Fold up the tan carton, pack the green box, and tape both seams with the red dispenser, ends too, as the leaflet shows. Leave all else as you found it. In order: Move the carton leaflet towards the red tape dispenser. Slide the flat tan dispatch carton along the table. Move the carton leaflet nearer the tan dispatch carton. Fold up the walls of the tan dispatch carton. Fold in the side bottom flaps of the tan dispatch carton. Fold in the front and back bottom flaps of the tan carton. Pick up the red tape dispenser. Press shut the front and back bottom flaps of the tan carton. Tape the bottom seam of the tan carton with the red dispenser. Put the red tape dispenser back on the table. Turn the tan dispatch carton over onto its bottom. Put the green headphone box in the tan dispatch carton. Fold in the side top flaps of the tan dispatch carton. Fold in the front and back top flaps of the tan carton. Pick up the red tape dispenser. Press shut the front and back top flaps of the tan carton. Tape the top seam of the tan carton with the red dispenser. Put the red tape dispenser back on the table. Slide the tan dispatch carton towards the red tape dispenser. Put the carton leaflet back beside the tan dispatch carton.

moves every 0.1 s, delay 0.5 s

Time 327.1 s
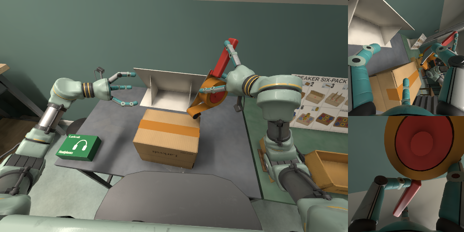C550 R548574364475538589412452496120t500504631i583546641m407549634e593612292 L456597372589526539524403510119t500567646i558466647m442466646e390603284 E503550

R505499499
R505499499499501502500
R505499499499501502500
R505499499498501502500
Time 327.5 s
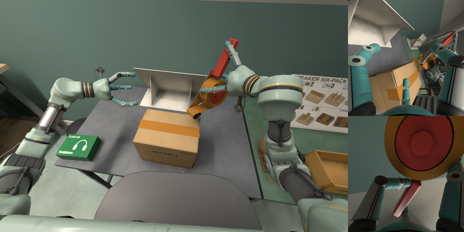C550 R549574364475538589413451496120t500504631i583546641m407549634e593612291 L456597372589526539524403510119t500567646i558466647m442466646e390603284 E503550

R504499499
R505499499499500502500
R504500499499500502500
R505500499499501502500
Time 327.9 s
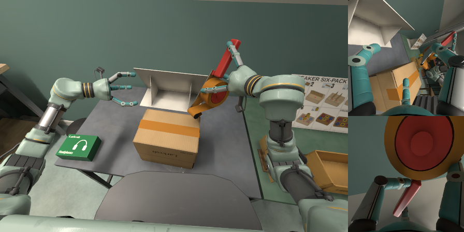C550 R550575365475538589414449497120t500504631i583546641m407549634e594612291 L456597372589526539524403510119t500567646i558466647m442466646e390603284 E503550

R504499499499501502500
R505499499499501502500
R504499499498500502500
R505499499498500502500
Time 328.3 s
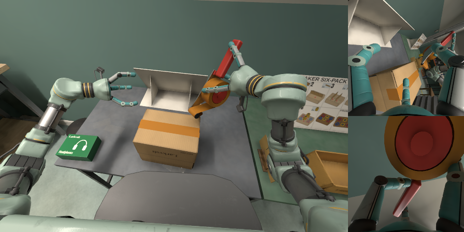C550 R552575365475539588415448498120t500504631i583546641m407549634e595612290 L456597372589526539524403510119t500567646i558466647m442466646e390603284 E503550

R505499499499501502500
R505499499499501502500
R504500499499501502500
R504500499
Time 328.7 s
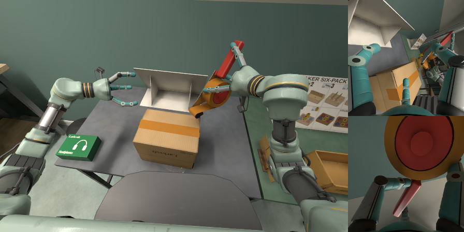C550 R553576365475540588416446500120t500504631i582546641m407549634e596612290 L456597372589526539524403510119t500567646i558466647m442466646e390603284 E503550

R504500499499500502500
R505500499499501502500
R505499499498501502500
R505499499
